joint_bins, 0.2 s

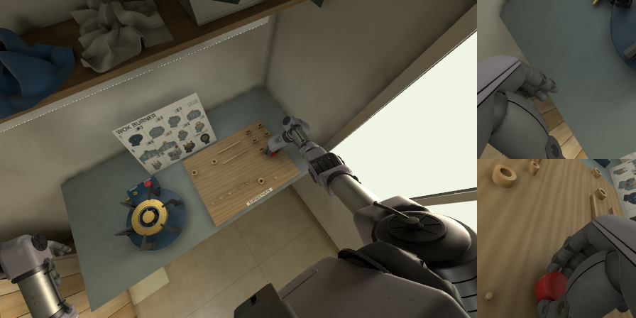R joints 26 24 37 62 -75 -108, 437 -401 29, 0 1 -100, 26 97 1, 28, tips 15 25 124, 22 67 125, 5 68 126, -11 40 59, -27 38 54. L joints 12 37 99 23 -105 0, 410 524 292, -54 21 -81, -84 -13 52, 96, tips 15 12 123, 26 -105 124, 5 -106 125, -16 -106 122, -40 -102 103. Torso joints 786. Base. Camera 208 -29 943, 31 -19 -93, -53 -85 0

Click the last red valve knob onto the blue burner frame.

118 130 151 128 123 142 33 128 128 128 128 128 128 128 128 128 128 129 127 128 128 127 128 128 128 128 128 128 255 128 128 128 128 128 128 128 128 128 128 128 128 128 128 128 128 128 128 128
